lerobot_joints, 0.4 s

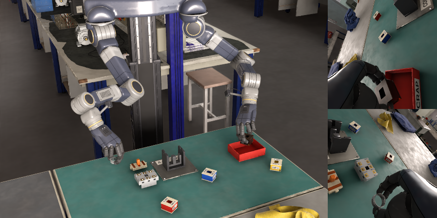R joints -17 49 60 75 -5 -94 -76, 577 -244 101, 0 0 -100, 77 64 0, 23, tips 16 28 124, 24 66 125, 6 65 124, -10 43 56, -22 41 51. L joints 74 51 -85 89 61 -55 -40, 525 308 75, 18 19 -97, -71 70 0, 36, tips 15 -19 124, 24 -70 125, 7 -70 125, -10 -42 56, -22 -42 51. Torso joints 620. Base. Camera 1966 -331 975, -88 18 -44, 22 98 -3
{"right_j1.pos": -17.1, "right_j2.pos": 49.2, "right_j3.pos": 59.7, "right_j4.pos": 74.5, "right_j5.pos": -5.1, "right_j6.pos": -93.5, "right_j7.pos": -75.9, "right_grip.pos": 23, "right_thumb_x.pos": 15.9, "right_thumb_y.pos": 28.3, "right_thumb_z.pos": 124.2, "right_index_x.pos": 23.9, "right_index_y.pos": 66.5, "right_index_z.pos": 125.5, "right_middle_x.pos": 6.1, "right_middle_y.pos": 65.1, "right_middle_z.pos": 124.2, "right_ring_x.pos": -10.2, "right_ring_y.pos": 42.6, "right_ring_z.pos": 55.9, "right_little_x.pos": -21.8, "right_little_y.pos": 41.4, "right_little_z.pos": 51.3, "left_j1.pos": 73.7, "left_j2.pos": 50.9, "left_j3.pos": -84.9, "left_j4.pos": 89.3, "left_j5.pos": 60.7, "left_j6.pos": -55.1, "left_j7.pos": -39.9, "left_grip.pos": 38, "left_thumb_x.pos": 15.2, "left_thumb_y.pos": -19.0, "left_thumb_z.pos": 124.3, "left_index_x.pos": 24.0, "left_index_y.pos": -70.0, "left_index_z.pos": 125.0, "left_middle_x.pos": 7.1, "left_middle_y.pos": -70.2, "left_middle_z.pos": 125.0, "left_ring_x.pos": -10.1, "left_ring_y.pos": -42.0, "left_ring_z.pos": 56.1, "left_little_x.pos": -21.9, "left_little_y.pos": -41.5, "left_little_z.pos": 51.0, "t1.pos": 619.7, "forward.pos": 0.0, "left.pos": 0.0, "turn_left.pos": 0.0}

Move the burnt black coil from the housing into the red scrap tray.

{"right_j1.pos": -17.1, "right_j2.pos": 49.2, "right_j3.pos": 59.7, "right_j4.pos": 74.6, "right_j5.pos": -5.1, "right_j6.pos": -93.6, "right_j7.pos": -75.9, "right_grip.pos": 8, "right_thumb_x.pos": 17.5, "right_thumb_y.pos": 40.8, "right_thumb_z.pos": 121.0, "right_index_x.pos": 22.3, "right_index_y.pos": 57.0, "right_index_z.pos": 122.9, "right_middle_x.pos": 6.0, "right_middle_y.pos": 61.5, "right_middle_z.pos": 123.5, "right_ring_x.pos": -10.3, "right_ring_y.pos": 42.6, "right_ring_z.pos": 55.7, "right_little_x.pos": -21.4, "right_little_y.pos": 41.1, "right_little_z.pos": 52.0, "left_j1.pos": 73.8, "left_j2.pos": 50.5, "left_j3.pos": -85.4, "left_j4.pos": 88.4, "left_j5.pos": 60.8, "left_j6.pos": -54.3, "left_j7.pos": -41.1, "left_grip.pos": 22, "left_thumb_x.pos": 18.0, "left_thumb_y.pos": -49.9, "left_thumb_z.pos": 115.1, "left_index_x.pos": 21.8, "left_index_y.pos": -53.4, "left_index_z.pos": 120.1, "left_middle_x.pos": 6.1, "left_middle_y.pos": -54.6, "left_middle_z.pos": 119.1, "left_ring_x.pos": -10.2, "left_ring_y.pos": -42.2, "left_ring_z.pos": 56.0, "left_little_x.pos": -21.5, "left_little_y.pos": -41.5, "left_little_z.pos": 50.9, "t1.pos": 619.6, "forward.pos": 0.1, "left.pos": 0.1, "turn_left.pos": 0.0}
